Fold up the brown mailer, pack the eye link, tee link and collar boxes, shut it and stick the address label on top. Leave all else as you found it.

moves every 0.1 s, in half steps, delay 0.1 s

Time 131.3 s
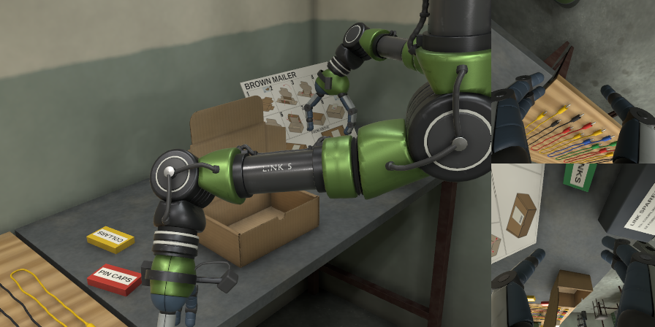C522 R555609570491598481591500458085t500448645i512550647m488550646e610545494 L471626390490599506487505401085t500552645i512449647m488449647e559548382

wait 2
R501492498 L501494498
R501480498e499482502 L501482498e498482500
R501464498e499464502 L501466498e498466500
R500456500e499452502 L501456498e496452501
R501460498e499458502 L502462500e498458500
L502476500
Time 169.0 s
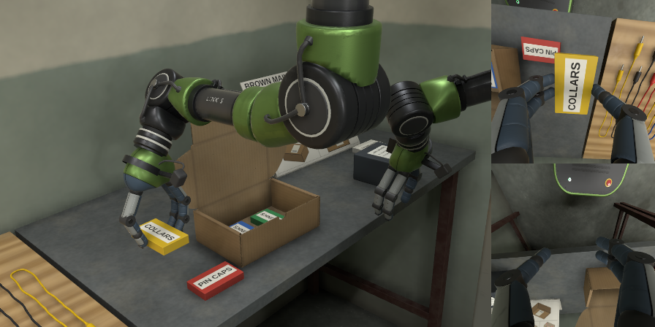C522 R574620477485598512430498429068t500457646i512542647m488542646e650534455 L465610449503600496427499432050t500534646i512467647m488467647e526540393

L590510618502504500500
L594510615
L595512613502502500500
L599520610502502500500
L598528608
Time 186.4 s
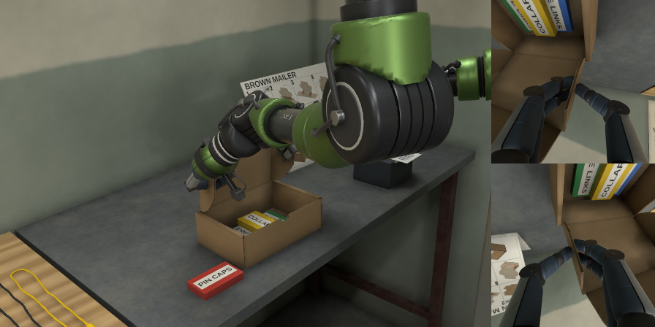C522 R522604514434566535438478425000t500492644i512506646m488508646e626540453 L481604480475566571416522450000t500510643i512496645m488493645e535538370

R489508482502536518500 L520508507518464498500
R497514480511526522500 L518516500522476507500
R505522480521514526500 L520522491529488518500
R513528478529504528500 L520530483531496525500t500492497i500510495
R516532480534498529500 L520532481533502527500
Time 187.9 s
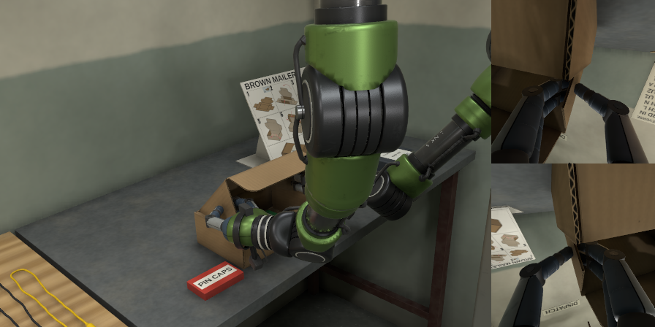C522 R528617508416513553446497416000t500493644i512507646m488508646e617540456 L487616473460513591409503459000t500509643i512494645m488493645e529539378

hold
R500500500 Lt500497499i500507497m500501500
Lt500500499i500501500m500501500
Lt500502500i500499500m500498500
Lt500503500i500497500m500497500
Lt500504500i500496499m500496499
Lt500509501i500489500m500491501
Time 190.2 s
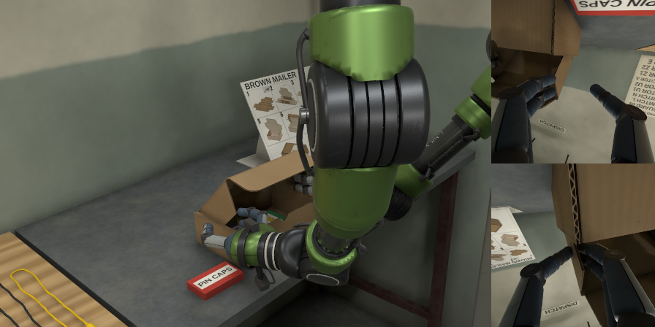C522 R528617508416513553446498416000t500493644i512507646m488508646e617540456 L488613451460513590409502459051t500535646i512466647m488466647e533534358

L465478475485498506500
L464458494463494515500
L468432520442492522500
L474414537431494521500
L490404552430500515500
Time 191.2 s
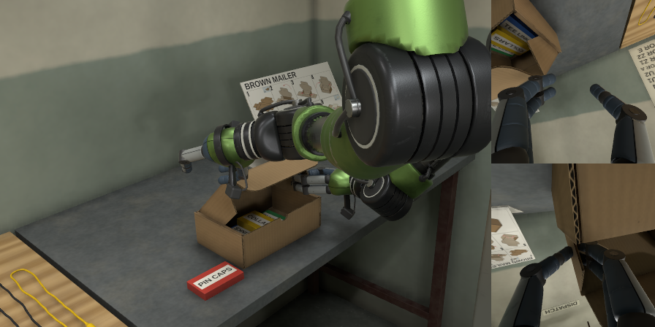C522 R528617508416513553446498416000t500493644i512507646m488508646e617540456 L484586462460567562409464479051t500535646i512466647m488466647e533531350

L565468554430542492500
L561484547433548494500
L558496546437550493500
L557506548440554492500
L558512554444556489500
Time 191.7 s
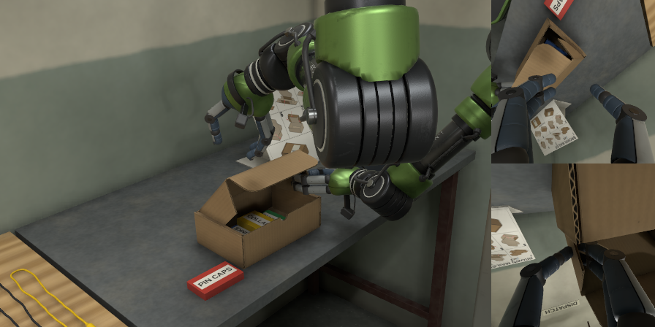C522 R528617508416513553446498416000t500493644i512507646m488508646e617540456 L498581473480593532408471526051t500535646i512466647m488466647e530537367

L564516561449560486500
L569518565455560482500
L572516567462558480500
L564512561473548482500
L542508539485530487500
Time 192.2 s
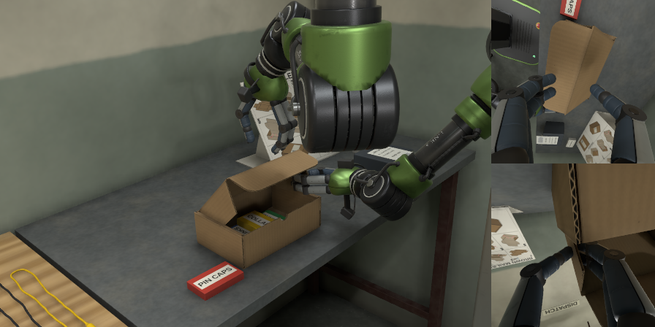C522 R528617508416513553446497416000t500493644i512507646m488508646e617540456 L512585486498600502427497568051t500535646i512466647m488466647e528540389

hold
hold
L501498498
hold
L501504498500500500500
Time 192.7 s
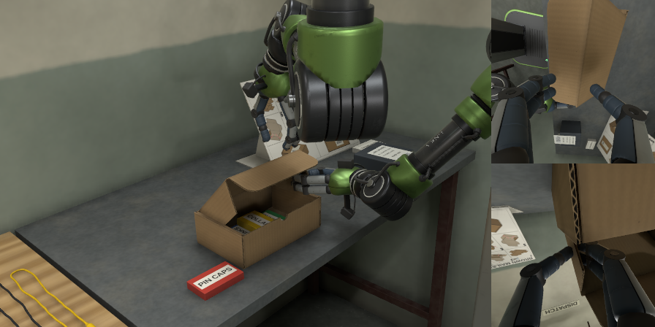C522 R528617508416513553446498416000t500493644i512507646m488508646e617540456 L516586490502600498434503575051t500535646i512466647m488466647e528540392

L500522498
L500540498
L500548498
Ri500487493 L500544498
L500538498
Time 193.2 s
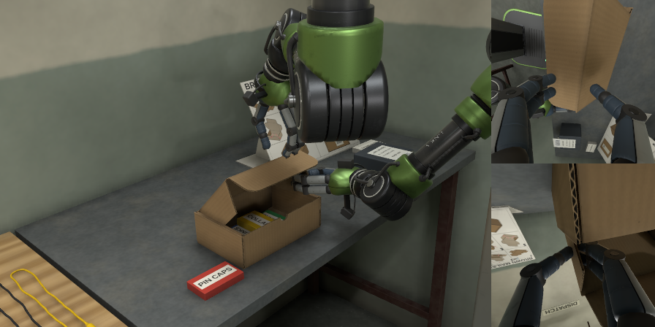C522 R528617508416513553446497416000t500493644i512507646m488508646e617540456 L516592490502600497434504575051t500535646i512466647m488466647e528540392

L500528500
L501518498
hold
hold
hold
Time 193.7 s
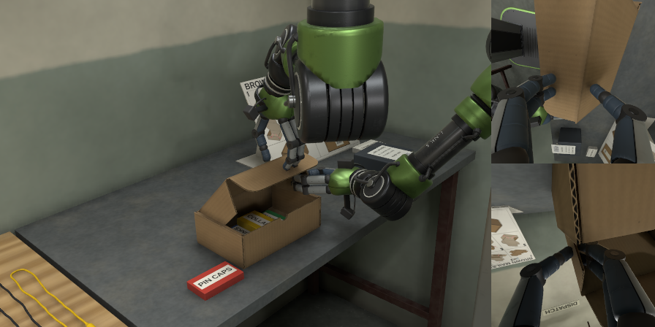C522 R528617508416513553446497416000t500493644i512507646m488508646e617540456 L516597490502600497434504575051t500535646i512466647m488466647e528540392

Rt500508497i500488495m500494498
Rt500503499i500494498m500497499
Rt500499500i500501500m500501500
Rt500498500i500502500m500502500
Rt500497500i500503500m500503500
Rt500496500i500503500m500504500
Rt500489500i500509500m500509500
Rt500490501
Ri500507500
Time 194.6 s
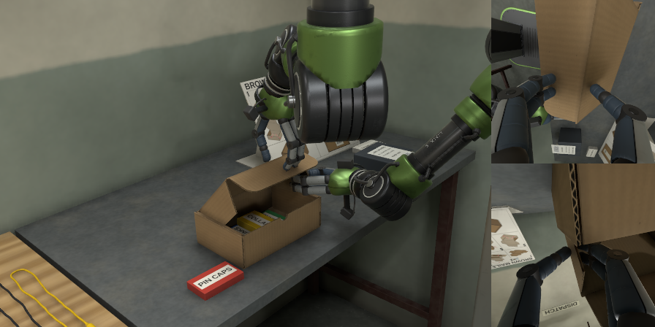C522 R528617508416513553446498416017t500482645i512516646m488517646e617540456 L516597490502600497434504575051t500535646i512466647m488466647e528540392

hold
hold
R516498488t500499500
R536494477i500501500
R558490461
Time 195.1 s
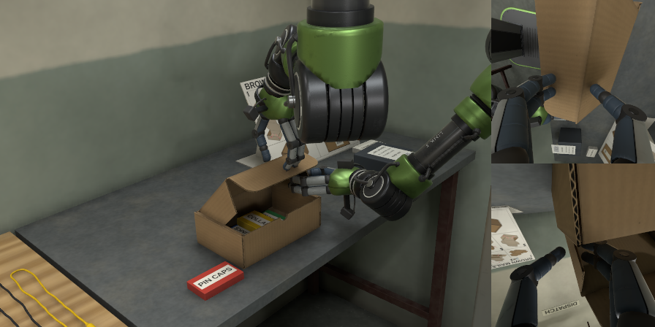C522 R530617506416514553446498416023t500479645i512520646m488519646e619540456 L516597490502600497434504575052t500535646i512466647m488466647e528540392

R571488454
R581484468
R586484491
R588482522
R582484542
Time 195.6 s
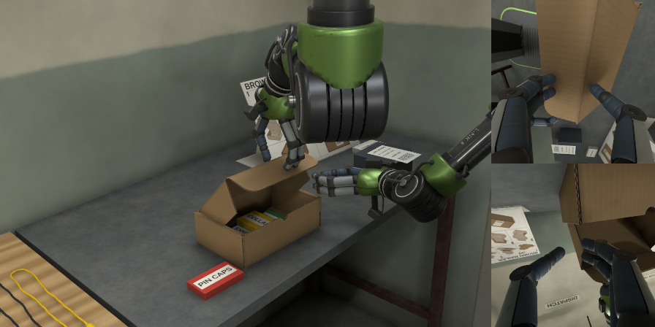C522 R545614502416514553446498416024t500479645i512520646m488519646e637538455 L516597490502600497434504575052t500535646i512466647m488466647e528540392

R547498557491504488500
R496516569478506468500
R447530579464506455500
R421534589456504453500
R408528596449504461500
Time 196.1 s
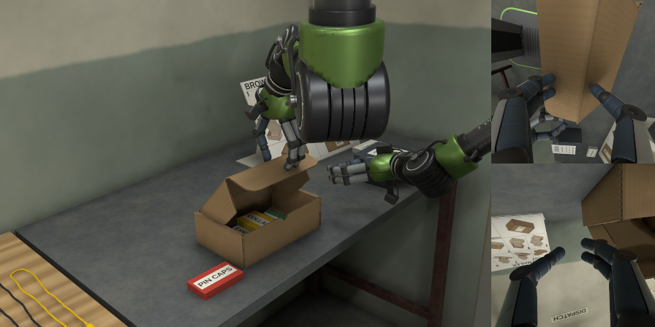C522 R548617516422535552443496418024t500479645i512520646m488519646e637538447 L516597490502600497434503575052t500535646i512466647m488466647e528540392

R404518604445504470500
R403506600441502479500
R403498591439498484500
R407492568438488488500
R410488546440480490500
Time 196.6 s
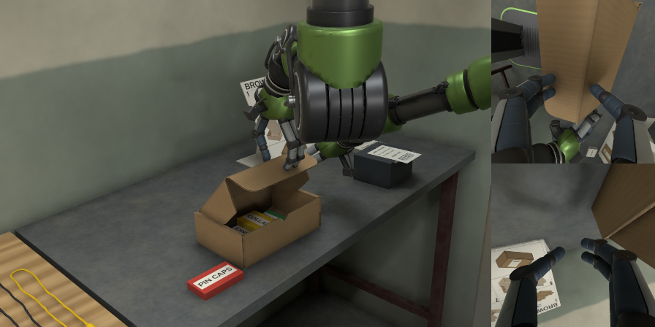C522 R525621538433569528440471425024t500479645i512520646m488519646e613540460 L516597490502600497434504575052t500535646i512466647m488466647e528540392

R419494524447472492500
R426504510453470493500
R439520496461472493500 Lm500500499
R454532487468480493500
R470536476478486495500
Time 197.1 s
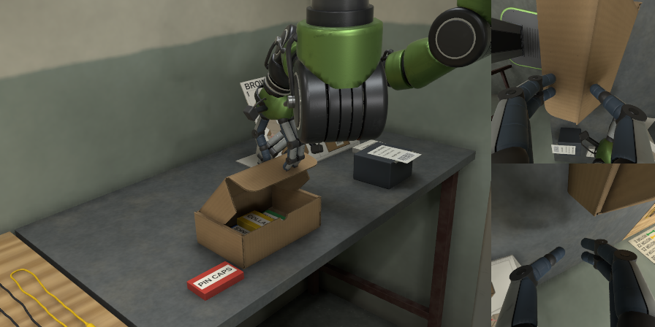C522 R510623540435575491452450428024t500479645i512520646m488519646e594535478 L516597490502600497434504575052t500535646i512466647m488466646e528540391

R482530469489494497500
R491524463 Lm500500501
R497520462
R504514464
R509508471
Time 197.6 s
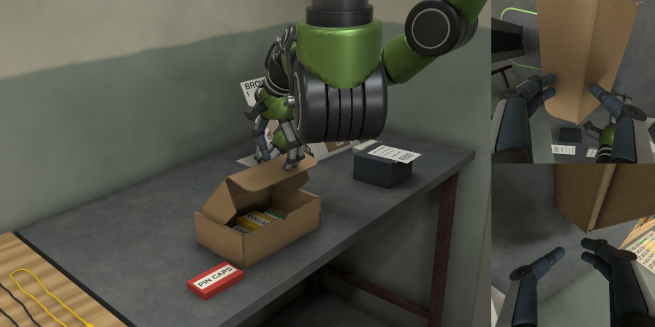C522 R507628533437576485453447430024t500479645i512520646m488519646e591534479 L516597490502600497434504575052t500535646i512466647m488466647e528540391

R509502479
hold
hold
R503500497
hold
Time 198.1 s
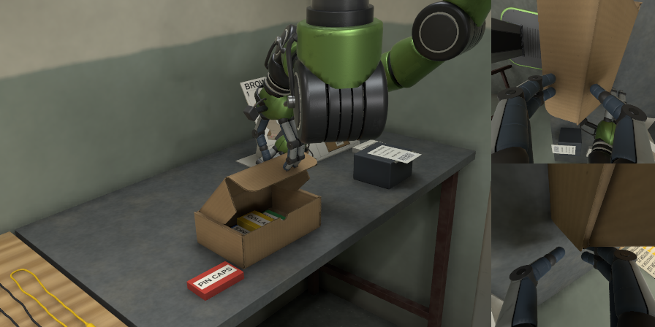C522 R508629530437576485453447430023t500479645i512520646m488519646e593535477 L516597490502600497434504575052t500535646i512466647m488466647e528540391

hold
L502514500505500505500m500500499
L502528500513500511500
L500542498521500518500
L500544498524500521500
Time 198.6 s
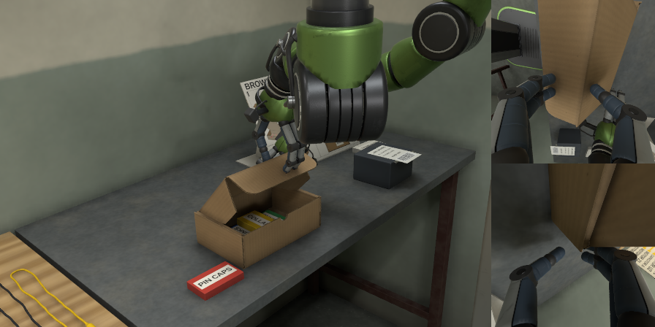C522 R509629530437576485453447430024t500479645i512520646m488519646e593535477 L516600490499600501434498575052t500535646i512466647m488466646e528540389

Ri500500501 L498546500526500523500m500500501
L497544503526500523500
L499546502526500521500
L500546500523500519500i500502500
L505544495521502518500
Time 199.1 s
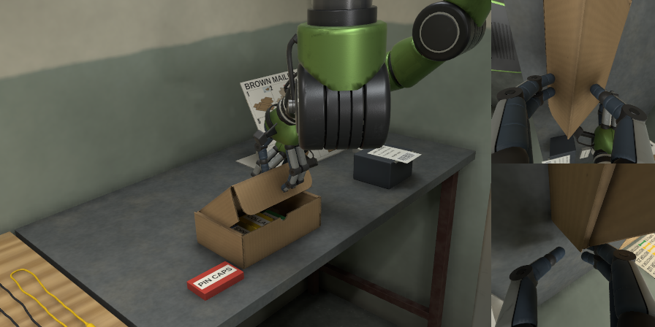C522 R509629530437576485453447430024t500479645i512520647m488519646e593535477 L515610491482596520436473572053t500535646i512465647m488465647e528540384

L510540489516502515500m500502500
L511532487505500505500
Ri500500499 L513524485492500494500
L511514485482500484500i500503499
Ri500500499 L511510485476500477500t500496499m500503499
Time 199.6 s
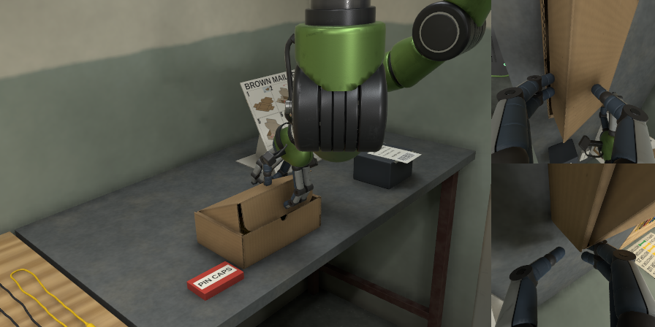C522 R509629530437576485453447430024t500479645i512520647m488519646e593535477 L517616488480595522437470572056t500538646i512465647m488465647e527540383

L511516487476500477500t500492499i500504499m500504499
L511524487479500480500
L509536487t500492499m500503500
L508538490492500494500t500499501i500498501m500498501
L504530493
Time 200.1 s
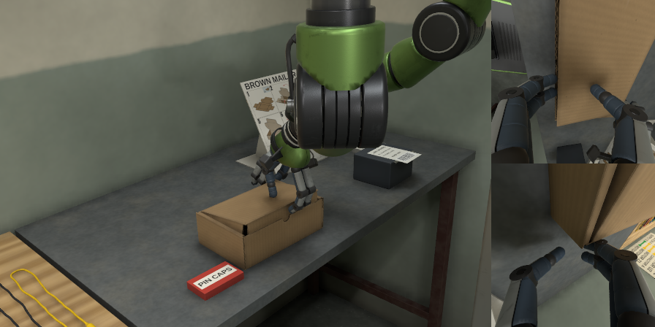C522 R509629530437576485453447430024t500479645i512520646m488519646e593535477 L519620486491599510435486574048t500534645i512469646m488469646e528540386

hold
L501508498m500499500
hold
hold
R498486527t500495500i500505500m500505500 L500488498t500496500i500505500m500505500
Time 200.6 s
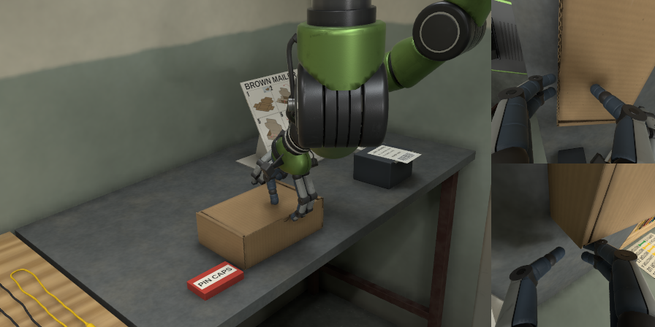C522 R509629530437576485453447430024t500479645i512520646m488519646e593535477 L519622486491599510434486574052t500535646i512466647m488466647e528540386

R498468550t500490500i500510500m500511500 L500468498t500488500i500512500m500513500
R499442554 L500450500i500512500
R508430535498502499500 L502444500t500487500i500513500m500513500
R554440518489516498500 L501460498t500498499i500502499m500502499
R605458509479534499500 Lt500494498i500505498m500505498
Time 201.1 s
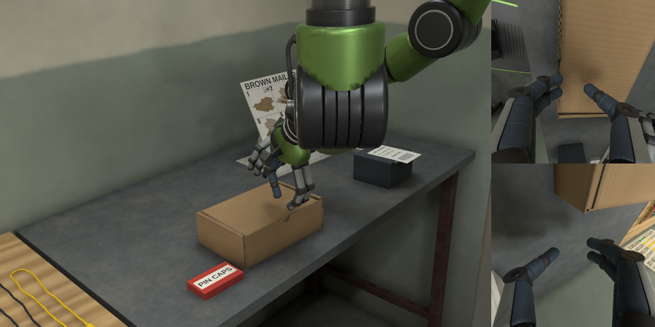C522 R509620538437576485452447430043t500469645i512529646m488530646e595535478 L519615486492599509434488574025t500522646i512480647m488480647e528540384

R646474510473546498500 L501492498t500495500i500505500m500505500
R660478515471550501500 Lt500496500i500504500m500504500
R660478517472548505500 Lt500497501i500503501m500503501
R660478515473548507500 Lt500497499i500502499m500502499
R661476508474548510500 Lt500493497i500506498m500506498
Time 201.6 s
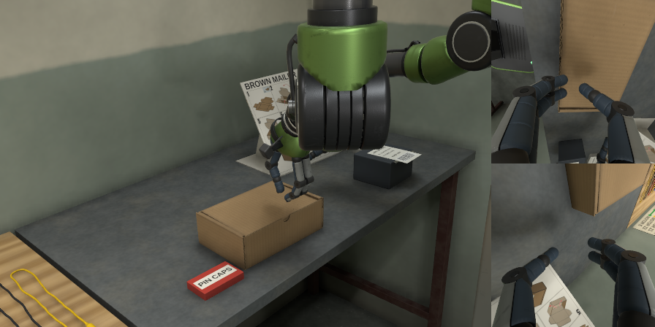C522 R539614542432573492435435461044t500469645i512530646m488530646e611539467 L519613486492599509434488574016t500517645i512484647m488484647e528540384

R662476504472548511500 Lt500498500i500502500m500502500
R662480498473550515500 Lt500496499i500504499m500504499
R663484493473552517500 Lt500504502i500497501m500498501
R662494490472554519500 Lt500502501i500498501
R662504490472556521500
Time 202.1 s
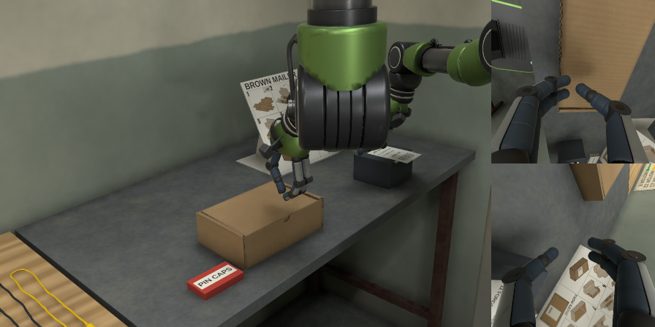C522 R574610543425565505434424500044t500469645i512530646m488530646e617540456 L519613486492599509434488574010t500514645i512487646m488487646e528540384

R661520492477558522500
R657534493480558519500
R641542495485552514500
R617542498488544509500
R576530500493528506500
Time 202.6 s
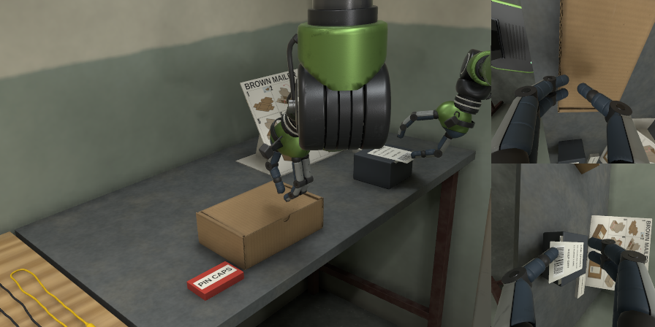C522 R608615543422556529456419538044t500469645i512530646m488530646e618540457 L519613486492599509434488574012t500515645i512485647m488486646e528540384

hold
hold
hold
hold
R493508504t500504500i500496500m500496500
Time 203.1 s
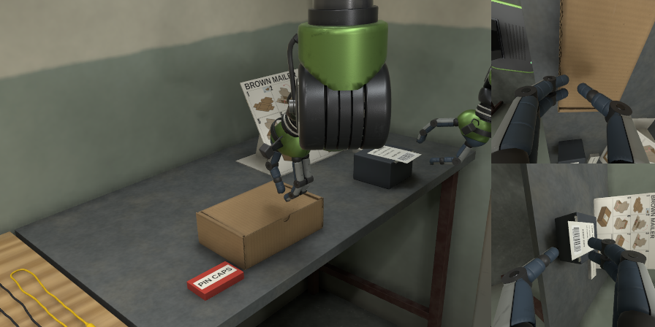C522 R613618543423555532459419542044t500469645i512530646m488530646e618540458 L519613486492599509434488574012t500515645i512485647m488486646e528540384

R483516508500502498500t500505500
R477524514i500496500m500496500
R472524513t500505500i500496500m500496500
R472522513t500505500i500496500m500496500
R474520510t500505500i500496500m500496500
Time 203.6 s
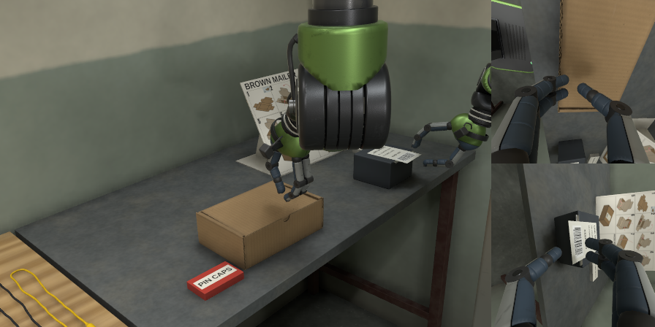C522 R609622546424556533459419542031t500476645i512524646m488525646e619540461 L519613486492599509434488574012t500515645i512485647m488486646e528540384

R481512507t500505500i500496500m500496500
Rt500505500i500496500m500496500
R498500499t500505500i500496500m500496500
Rt500505500i500496500m500496500
Rt500505500i500496500m500496500
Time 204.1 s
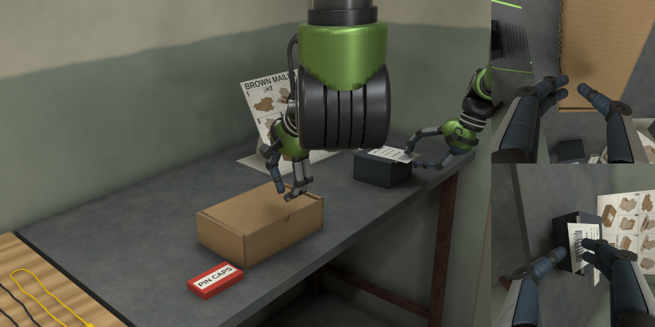C522 R606624547424556533459419542018t500483645i512519646m488519646e619540462 L519613486492599509434488574012t500515645i512485647m488486646e528540384

Rt500505500i500496500m500496500
Rt500505500i500496500m500496500
Rt500505500i500496500m500496500
Rt500505500i500496500m500496500
Rt500505500i500496500m500496500
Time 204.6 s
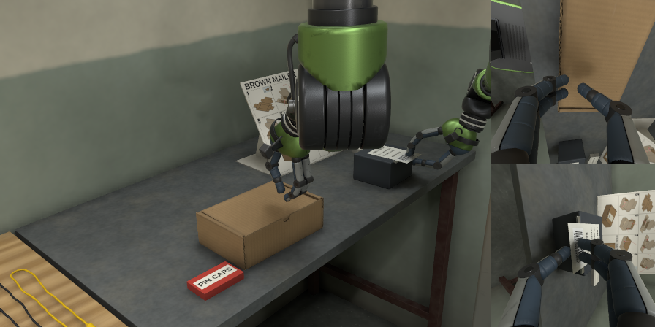C522 R606624547424556533459419542007t500490645i512514646m488514646e619540462 L519613486492599509434488574012t500515645i512485647m488486646e528540384

Rt500504500i500496500m500501500
Rt500499500i500496500m500501500
Ri500496501
Ri500496500
Rt500501500i500499500
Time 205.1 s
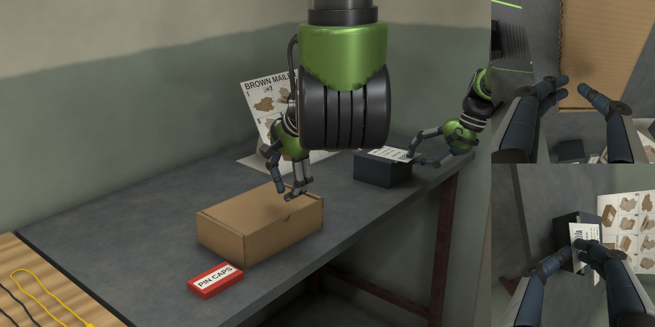C522 R606624547424556533459419542004t500491646i512509647m488515647e619540462 L519613486492599509434488574012t500515645i512485647m488486646e528540384

Rt500507497i500497498m500496498
Rt500512495i500494497m500492497
Rt500514493i500491495m500490496
Rt500511494i500489495m500491497
R500494498t500510495
